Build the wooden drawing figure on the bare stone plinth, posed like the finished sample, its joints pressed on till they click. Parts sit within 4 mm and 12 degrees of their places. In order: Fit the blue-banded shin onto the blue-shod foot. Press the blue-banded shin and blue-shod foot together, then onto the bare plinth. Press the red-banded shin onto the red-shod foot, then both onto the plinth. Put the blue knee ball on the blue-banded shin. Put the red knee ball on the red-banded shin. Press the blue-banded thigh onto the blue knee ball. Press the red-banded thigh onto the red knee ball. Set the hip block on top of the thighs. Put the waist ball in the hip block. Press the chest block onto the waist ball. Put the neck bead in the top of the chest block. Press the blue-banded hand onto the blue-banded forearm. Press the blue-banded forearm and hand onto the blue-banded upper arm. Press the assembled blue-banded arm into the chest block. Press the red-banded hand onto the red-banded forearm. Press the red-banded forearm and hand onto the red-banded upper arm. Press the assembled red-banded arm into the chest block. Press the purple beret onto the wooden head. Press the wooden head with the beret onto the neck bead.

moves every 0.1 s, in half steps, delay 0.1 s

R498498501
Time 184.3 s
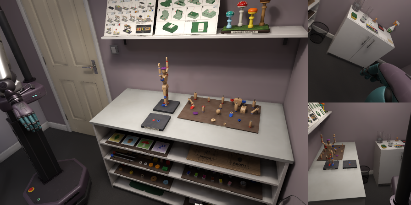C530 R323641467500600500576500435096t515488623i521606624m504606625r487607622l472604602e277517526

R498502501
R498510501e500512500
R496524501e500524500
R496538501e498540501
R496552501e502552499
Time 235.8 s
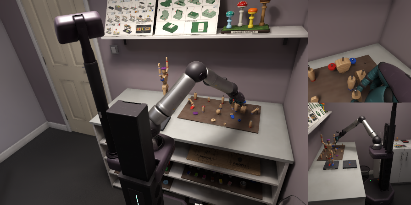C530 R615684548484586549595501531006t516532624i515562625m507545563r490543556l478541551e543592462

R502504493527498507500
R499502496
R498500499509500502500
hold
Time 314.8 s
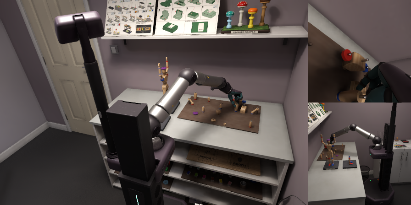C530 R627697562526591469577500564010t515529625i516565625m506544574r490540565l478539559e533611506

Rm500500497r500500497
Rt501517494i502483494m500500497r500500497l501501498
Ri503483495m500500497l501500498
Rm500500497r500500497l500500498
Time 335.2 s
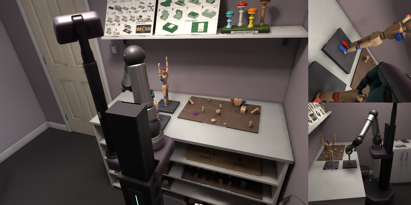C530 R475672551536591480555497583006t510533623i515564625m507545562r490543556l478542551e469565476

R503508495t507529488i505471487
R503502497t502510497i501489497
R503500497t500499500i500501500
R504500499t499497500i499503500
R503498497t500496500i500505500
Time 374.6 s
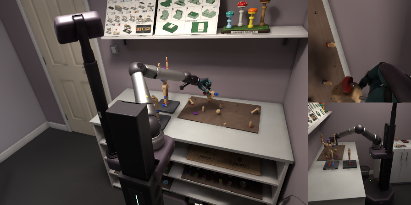C530 R575669568567569471541499591015t515525624i515567625m506545563r490542556l478541551e455599519

R352446472e347512439
R352446472500500500500
R352448472
R350448473500500500500e355554426
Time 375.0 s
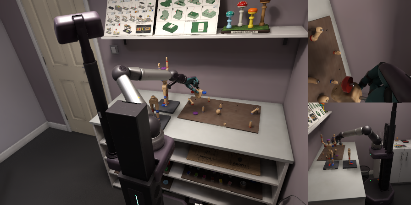C530 R553661564567569472540499592015t515525624i515567625m506545563r490542556l478541551e433600509

R351448475
R351446475e369574417
R351446475500500500500e379582415
R351448475e391584411
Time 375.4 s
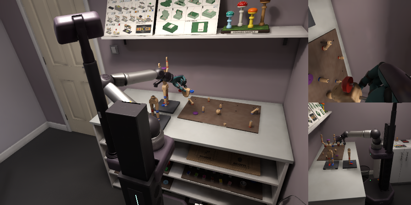C530 R531654560567569472539499592015t515525624i515567625m506545563r490542556l478541551e413610496

R349448475501500502500e402596416
R348448474e415596417
R348450474e429606427
R348452474e439612433
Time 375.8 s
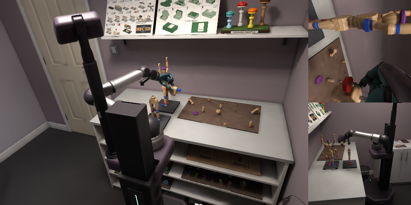C530 R509647555567569472539499592015t515525624i515567625m506545563r490542556l478541551e400623483

R353454474499500502500e453606445
R370462476e467594458
R392472480e476584469
R422486483501502502500
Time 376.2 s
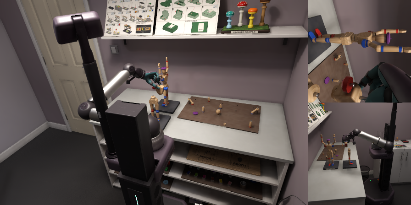C530 R488641551566570472539500592015t515525624i515567625m506545563r490542556l478541551e394637475

R446494487
R470500490
R486500494
hold
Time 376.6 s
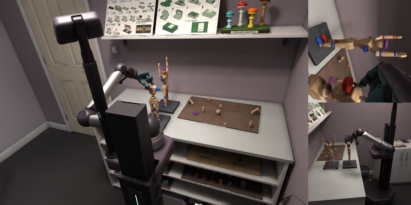C530 R479640549565570472539500592015t515525624i515567625m506545563r490542556l478541551e393643473

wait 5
R504500499
hold
hold
hold
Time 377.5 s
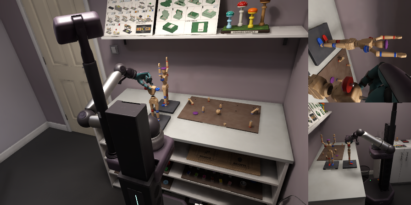C530 R479640549565570472540500592015t515525624i515567625m506545563r490542556l478541551e393643473

R502504499500502500500
R502508499500504500500
R504512499
R506512498
R506512498
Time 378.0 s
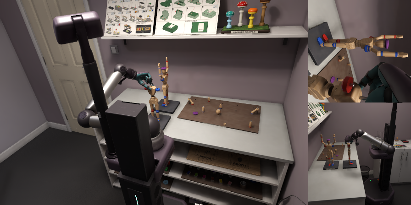C530 R479642549565570471541500591015t515525624i515567625m506545563r490542556l478541551e393644474

R504510499
hold
R501504498
hold
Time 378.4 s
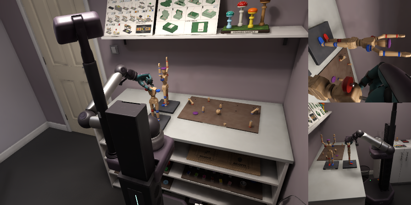C530 R479643549565570471541500591015t515525624i515567625m506545563r490542556l478541551e393645474

hold
hold
R501500498502500499500t502522494i503479493r500501500
R501502498501502498500t504534487i506467486
R501504498t505540482i507461481
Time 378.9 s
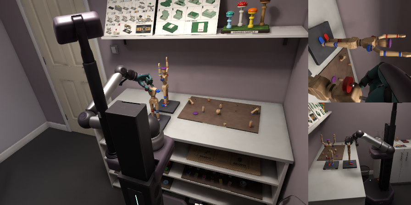C530 R479643549565570471541500591015t515525624i515566625m506545563r490542556l478541551e393645474

R501504498t505541481i508461480
R501508498
R501512496t505540482i508460480
R501516496
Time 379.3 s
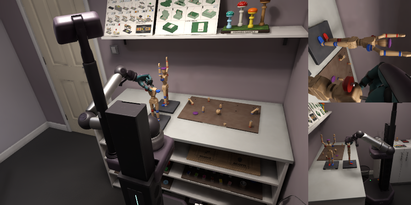C530 R479644549565570471542499591014t514527624i515567625m506545563r490543556l478541551e392647474

R501518496
R503520495501500502500
R503522497
hold
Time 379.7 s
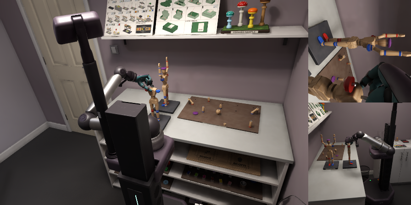C530 R479644549566570471542498591013t512528623i515568625m506545563r490543556l478541551e392648473

hold
hold
R505516496
hold
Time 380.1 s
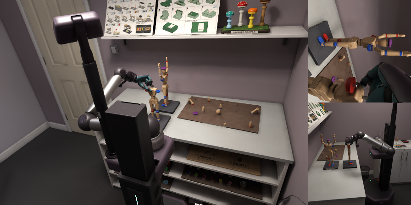C530 R479645549566570471542497591013t510528623i514568625m506545563r490543556l478541551e392648473

hold
R506510498
R506504498t507529489i506467487
R506498500t502510497i502488497
R506496500t500499500i500501500
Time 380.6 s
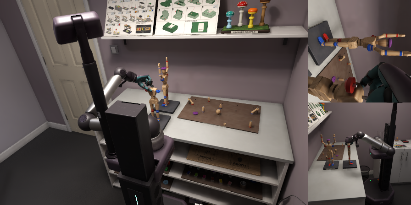C530 R479645549566570471542498591013t510528623i515568625m506545563r490543556l478541551e392648473

R504496501t500498500i500504500
Rt500496500i500505500
R502496499t502492501i500507500m500499505r500499502l500499501
Rt503493501i500504500m500498507r500498506l500498505
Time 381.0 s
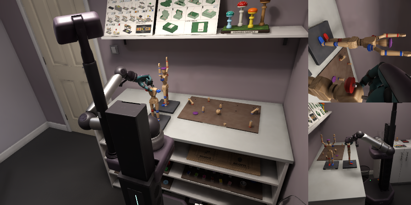C530 R479645549565570471542499591019t510524623i514573626m506545563r490543556l478541551e393647474

Rt504496501i501501500m500498508r500500505l500499504
R501498498i501498500m500500506r500499503
R503488495m500501504r500500502l501500502
R504478491502498499500t501501500i500499500r500500502
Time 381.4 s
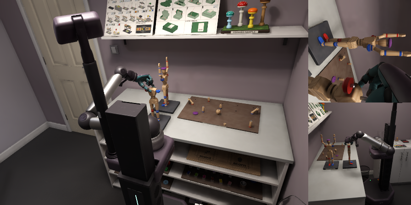C530 R479644549565570471542499591025t514519624i515575626m506543572r490541562l478540555e393647474

R516466477506492500500r500500502
R532462459511488503500r500500502l500500502
R559470437516482506500r500500502e492448450
R582484418521478506500t500505500i500494500r500499502l500499502e495436439
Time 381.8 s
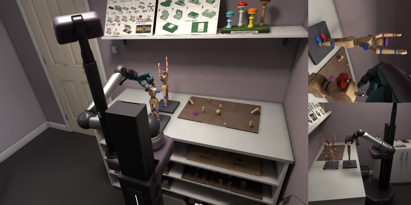C530 R482640546566571476539496592025t515519624i515575626m506544574r490541564l478540558e392642470

R605502409523476508500e497444455
R617518409523478508500t500505500i500494500
R626530419522484510500t500504499i500495499
R631538428520490511500t501516496i502483495m500500498r500500498l501501498e536356487
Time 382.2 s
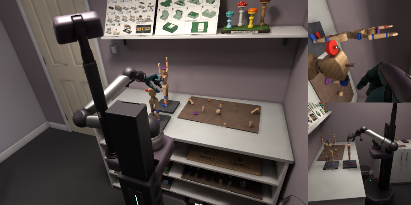C530 R499640533563577494526486595016t515525624i515568625m506544574r490540566l478539559e392631464

R634546438517496509500t500505499i500494499m500500501r500501500l501500500e559332502
R634554446514500511500t501512497i501489497m500500498r500501498l501501498e586314515
R635560456511506509500t499492502i498510502m500500502r500500501l500500501
R635564464509512510500i499510502m500500501l500500501
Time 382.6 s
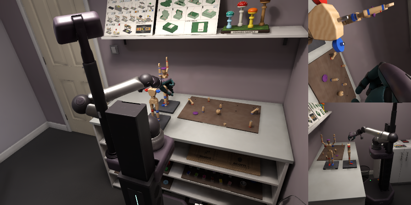C530 R517647526559581501525480595000t516536622i516557623m506544573r490541564l479539558e403605466

R636568473507518508500
R636568479505524509500t500496501r500500501
R635570485503528510500e643440633
R633572492501532510500e638476645
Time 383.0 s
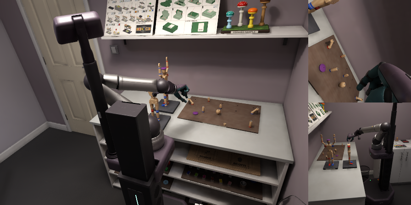C530 R537657523555584499535479591015t515526624i515568625m506544574r490540566l479539559e424586482

R632574497501536510500e633504649
R631578499499540511500e633522640
R630582502498544513500e633532626
R628584504498546513500e635532606
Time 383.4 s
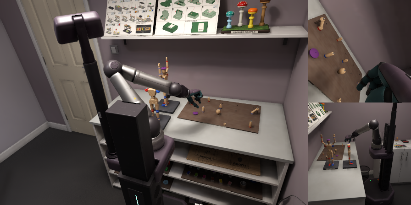C530 R556668522549587488553481583015t515525624i515568625m506544574r490540566l479539559e444587503

R623584506496548514500e642522579
R614582504496546514500e652500543
R595570503495540512500
R573558501496532509500e657448460
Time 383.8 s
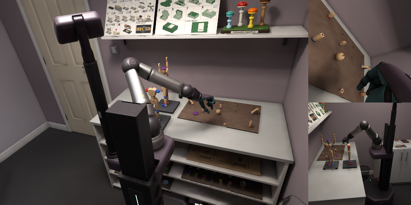C530 R574681523537589475573489568015t515525624i515568625m506544574r490540566l479539559e466588513

R557540504499526504500e653438430
R550528506501522502500e638450430
R552530508499524504500e626476446
R562544507498530507500e627508471
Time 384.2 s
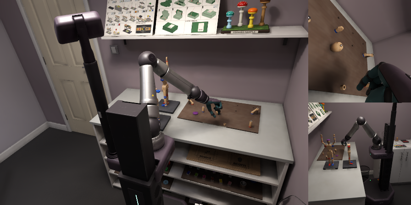C530 R583689523530590469582492556015t515525624i515568625m506544574r490540566l479539559e488580504

R570562503497536511500e627532492
R566568499498536513500e614546504
R554564499499530511500e591548511
R535552498500522508500e562542513
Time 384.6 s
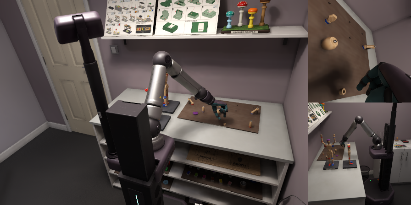C530 R593697524520591463591497541015t515525624i515568625m506544574r490540566l479539559e506586504

R521538500
R510522499
hold
R501504498500502500500
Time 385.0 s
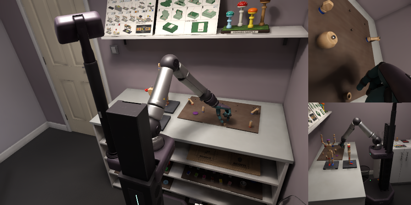C530 R596703524514591462594500535015t515525624i515568625m506544574r490540566l479539559e510589505

R499500498
hold
hold
R498508499
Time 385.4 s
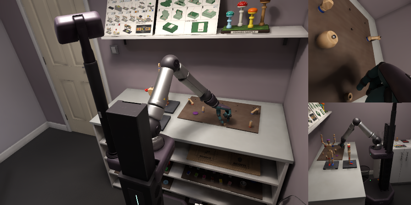C530 R596703524514591461594500534015t515525624i515568625m506544574r490540566l479539559e510589506

R498518499
R498526499501500502500
R498526499
R498518501
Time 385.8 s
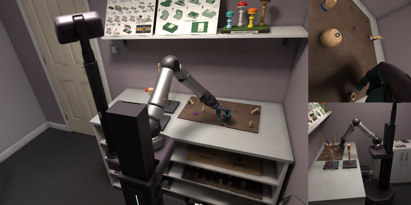C530 R596706524514591461594500534015t515525624i515568625m506544574r490540566l479539559e511591507

hold
hold
hold
R499500498
hold
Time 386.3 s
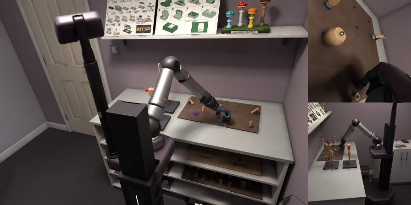C530 R596708524513591462594500534015t515525624i515568625m506544574r490540566l479539559e511592508

hold
hold
hold
R497500497
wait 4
Ri499499500
R499498498t500507500i500495500
Rt500506500
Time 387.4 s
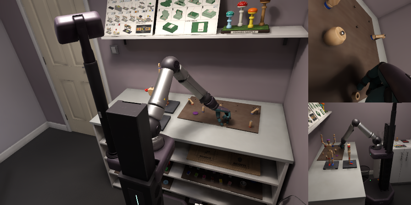C530 R596708524513591462594500534014t515527625i515567625m506544574r490540566l479539559e511592508

Rt500506500i501494500
Rt500505500i500495500
Rt500505500i500495500
Rt500505500i500494500
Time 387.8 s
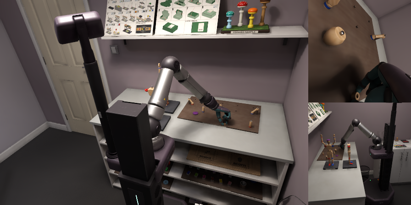C530 R596708524513591462594500534003t515534625i515561626m506544574r490540566l479539559e511592508

Rt500501499i500498499
Rt501507497i502492497m500500499r500500499l500500499
Rt501514495i502486495m500500497r500500497l500500497
Rt502518494i503483494l501500497
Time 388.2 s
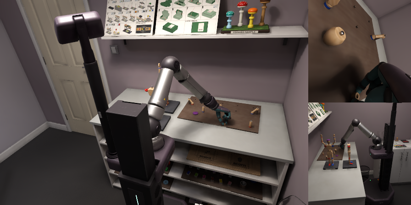C530 R596708524513591462594500534001t515535624i516559625m507544573r490540565l479539558e511592508

Rm500500497r500500497
Rm500500497r500500497l501501498
Rm500500497l501501498
Rm500500497r500500497l500500498
Rm500500497r500500497l500500498
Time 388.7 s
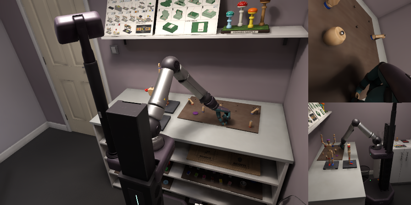C530 R596708524513591462594500534001t515536624i516559625m507544568r490540561l479540555e511592508

hold
Rm500500497r500501497l500501498
R499498498
R499488498m500500497
R498476499m500501498r499501499l500501499
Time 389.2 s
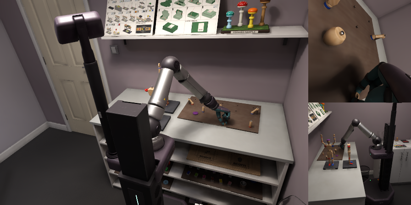C530 R596707524513591461594500534001t515536624i516559625m507544564r490541557l479541552e511592508

R486458502500498500500
R471442507500496500500
R443424512499492498500r500502499
R416412520498488499500
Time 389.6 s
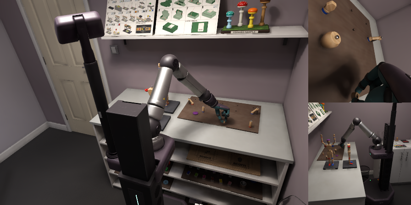C530 R592700525514591462594500535001t515536624i516559625m507545563r490542556l478542551e507586504

R397408524498484499500
R385406527498482499500
R379410529498482499500
R377412530498480501500
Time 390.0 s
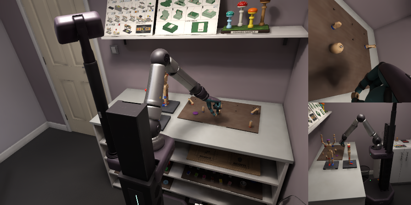C530 R574685530519591462590499544001t515536624i516559625m507545563r490543556l478542551e495575495

R375414530498480501500
R375414530498480501500
R374416531498480501500
R374418531498480501500
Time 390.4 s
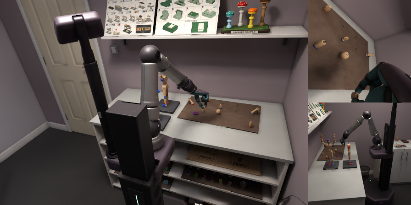C530 R558673534523590464585500553001t515536624i516559625m507545563r490543556l478542551e484567481

R372418531498480501500
R372420531500480500500
R371420529500478500500
R371422529500478500500
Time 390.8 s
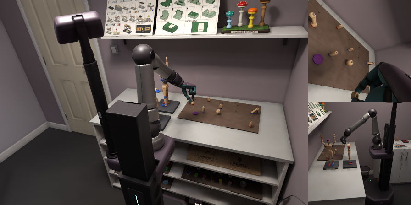C530 R538661539527590466579499561001t515536624i516559625m507545563r490543556l478542551e479563468

R371422528501478502500t503516494
R371424528499480502500
R369424528501480502500
R369426528501480502500
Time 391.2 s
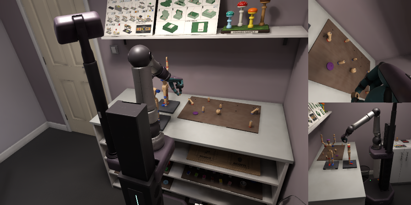C530 R519650543530590469572500570001t516536624i516559625m507545563r490543556l478542551e477562459

R366428527501478502500
R367428524501478502500
R367432522501478502500
R370438519501480502500
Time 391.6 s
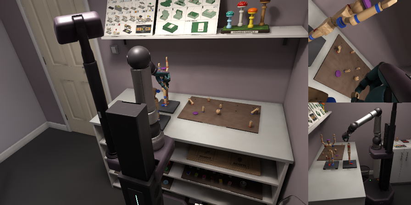C530 R499639547533591473563500578001t516536624i516559625m507545563r490543556l478542551e476561454

R386450515501482502500
R405464511501486504500
R433482505501490502500
R456496500501492502500
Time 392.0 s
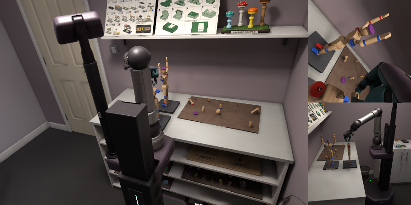C530 R483633549534591477556500583001t516536624i516559625m507545563r490543556l478542551e476561454

R477502499
hold
hold
R499500498
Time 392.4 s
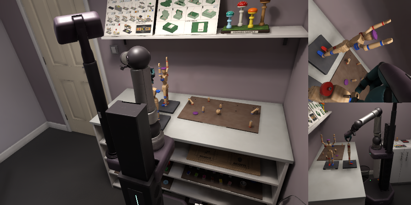C530 R480633549535591477555500584001t516536624i516559625m507545563r490543556l478542551e476561455

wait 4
R503500497
hold
hold
R505502494503500497500
R504508493507500494500
R504510493507500494500t501515495
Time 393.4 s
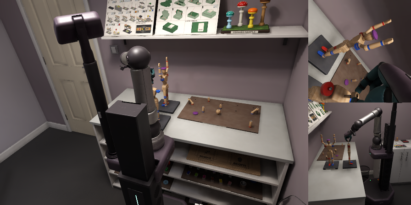C530 R480633549535591478555499584001t516536624i516559625m507545563r490543556l478542551e476561454

R505512494
R505510494
R503510497
hold
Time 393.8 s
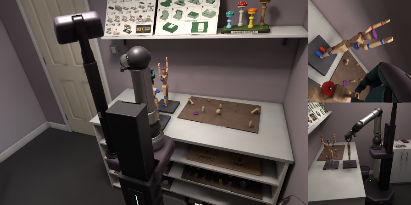C530 R480635548537591480555496584001t516536624i516559625m507545563r490543556l478542551e476561454

R501504498
hold
hold
hold
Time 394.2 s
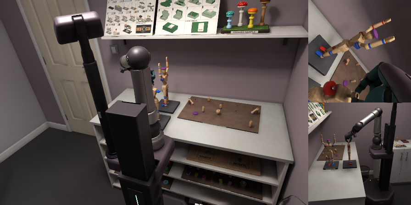C530 R480636548537591480555496584001t516536624i516559625m507545563r490543556l478542551e476561454

R501504498499500498500
R501510498499500496500
R499514498
R499518498498500494500
R499516498
